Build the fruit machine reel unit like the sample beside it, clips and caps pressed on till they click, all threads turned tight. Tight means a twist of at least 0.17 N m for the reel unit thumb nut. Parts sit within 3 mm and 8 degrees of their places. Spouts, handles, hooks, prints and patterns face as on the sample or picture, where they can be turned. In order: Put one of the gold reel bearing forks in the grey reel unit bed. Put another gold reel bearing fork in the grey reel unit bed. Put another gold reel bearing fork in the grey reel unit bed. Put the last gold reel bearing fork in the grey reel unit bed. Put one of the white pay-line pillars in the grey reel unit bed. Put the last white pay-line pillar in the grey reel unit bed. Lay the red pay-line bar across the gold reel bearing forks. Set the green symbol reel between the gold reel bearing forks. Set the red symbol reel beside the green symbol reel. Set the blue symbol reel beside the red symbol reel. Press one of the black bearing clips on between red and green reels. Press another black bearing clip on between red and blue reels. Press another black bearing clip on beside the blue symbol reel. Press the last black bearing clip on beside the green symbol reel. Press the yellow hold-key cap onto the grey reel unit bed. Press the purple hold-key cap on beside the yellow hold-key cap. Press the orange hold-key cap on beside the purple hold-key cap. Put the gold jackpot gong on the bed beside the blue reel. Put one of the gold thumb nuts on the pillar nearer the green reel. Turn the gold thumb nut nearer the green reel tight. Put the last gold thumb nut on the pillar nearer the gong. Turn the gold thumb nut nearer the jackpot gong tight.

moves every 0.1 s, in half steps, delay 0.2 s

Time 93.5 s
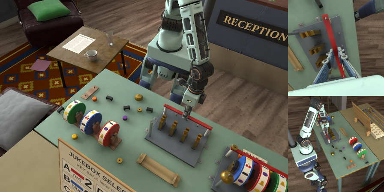C550 R562690382501600498554502584017e534552431

hold
hold
R500492500
R500480500
R491460499500498500500
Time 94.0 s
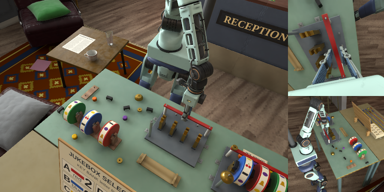C550 R562690382501600497554501584030e534552432

R478438500500494500500
R452434500499486498528
R423450501498474496500
R401468501498466496500
R390480501498464496500e441498537
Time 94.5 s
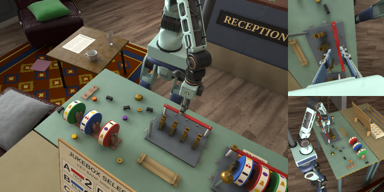C550 R552676382503600497544502590038e529545444

R389486502498464496500e438506529
R389490502501464497500e441510524
R390488501501464497500e442514521
R389488502500462496500
R389490502498462496500
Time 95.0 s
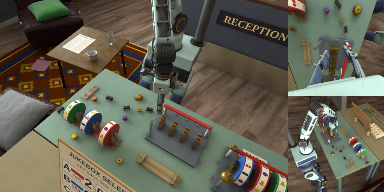C550 R522672383507600498513501599058e513547452

R390490501499464498500
R392490501501464497500
R389490502501464497500e440534511
R391490503501464497500e442536511
R391488503501464497500e446538505
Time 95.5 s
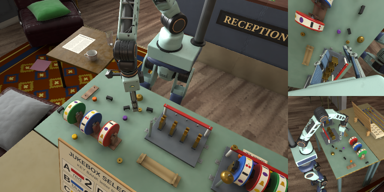C550 R492669384511599501478501598058e497554457

R390488501502464499500e449542501
R390490501502464499500
R389490502502462499500
R389490502502464499500
R390492501502464499500
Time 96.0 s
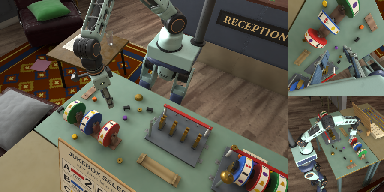C550 R462665385513599507446501584058e483566457

R390490501502464499500
R388496500504464498500e465574467
R392504501504464498500
R408520501503468501500
R437538500501478502500
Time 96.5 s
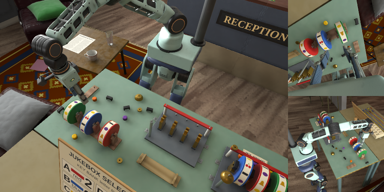C550 R432664386512598514422501562058e473584448

R468542500501488502500
R488532498
R498516496
R501506497
hold
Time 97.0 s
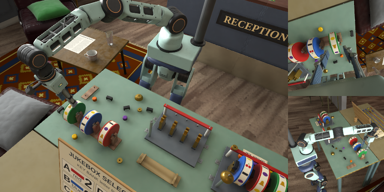C550 R423672386511598516416500554058e471594443

hold
hold
R501512497
R502528495501502502500
R502544495
R501550497500500500500
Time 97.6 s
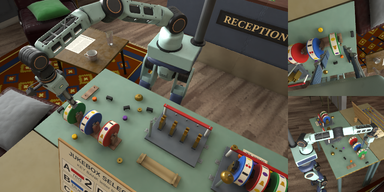C550 R424675386510598516416500554058e471595443

R500544500
R500528500
hold
hold
R498500501
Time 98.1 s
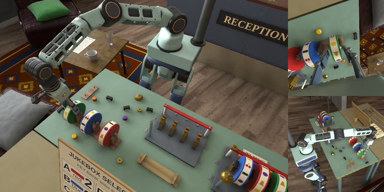C550 R424684385510598516416500554058e470599442

R500500500500500500460
R500500500500500500460
R500500500500500500460
R500500500500500500460
R500500500500500500460
hold
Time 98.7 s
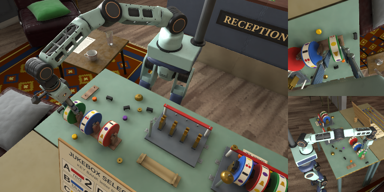C550 R424684385510598516416499554035e470599442

hold
hold
R500490500
R500474500
R500448500
